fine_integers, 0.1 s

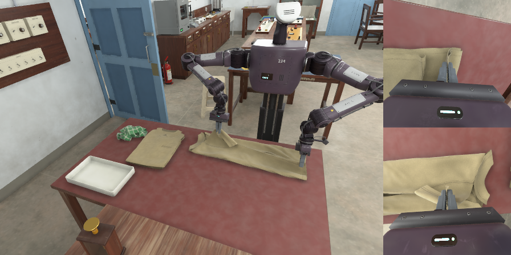R 338 -259 126, 21 1 -98, 1 -100 -1, 4. L 399 227 58, 31 1 -95, 95 4 31, 2. Base. Camera 1441 124 932, -74 -38 -55, -41 91 -7
33848,-25853,12633,-31168,-75,-3342,393,39896,22678,5759,20120,20892,3364,245,0,0,0

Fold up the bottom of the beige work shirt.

36260,-25803,14431,-31147,-73,-3545,0,40766,22713,6126,20267,21048,3087,44,5,-9,3
